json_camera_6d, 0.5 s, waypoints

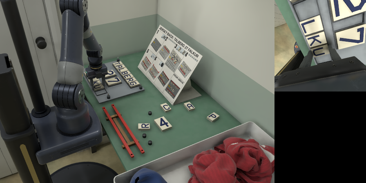R -221 -34 1502, 0 79 61, 90 -27 35, 55. Base. Camera 925, 0 -79 -61
{"arm": {"position": [-0.221, -0.034, 1.502], "rotation": [-0.441, -0.549, 0.710, 0.898, -0.267, 0.351], "gripper": 0.055}, "base": [0.000, 0.000, 0.000]}

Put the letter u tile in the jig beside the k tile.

{"arm": {"position": [-0.221, -0.034, 1.503], "rotation": [-0.438, -0.552, 0.710, 0.899, -0.264, 0.349], "gripper": 0.070}, "base": [0.000, 0.000, 0.000]}
